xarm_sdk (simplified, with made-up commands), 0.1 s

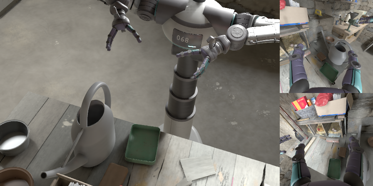R 356 -151 1238, 82 46 -33, 40 -89 -23, 83, tips 0 -50 96, 8 49 97, -8 49 97. L 348 54 1208, 69 -66 -29, -69 -73 2, 83, tips 0 50 96, 8 -49 97, -8 -49 97. Camera 1105 168 1889, -64 -22 -73, -35 94 2
right.set_servo_cartesian([356.1, -150.9, 1238.1, -145.3, -66.1, -7.9])
right.set_gripper_position(850)
right.move_thumb(0.0, -49.8, 96.1)
right.move_index(7.6, 49.0, 96.9)
right.move_middle(-7.6, 49.0, 96.9)
left.set_servo_cartesian([347.5, 53.6, 1207.8, 175.2, -73.0, -38.7])
left.set_gripper_position(850)
left.move_thumb(0.0, 50.0, 96.0)
left.move_index(7.6, -49.4, 96.7)
left.move_middle(-7.6, -49.4, 96.7)

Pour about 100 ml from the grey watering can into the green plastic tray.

right.set_servo_cartesian([357.2, -153.9, 1235.9, -144.5, -66.5, -8.2])
right.set_gripper_position(801)
right.move_thumb(0.0, -44.8, 96.1)
right.move_index(7.6, 44.0, 96.9)
right.move_middle(-7.6, 44.0, 96.9)
left.set_servo_cartesian([347.6, 53.6, 1207.8, 175.1, -73.0, -38.6])
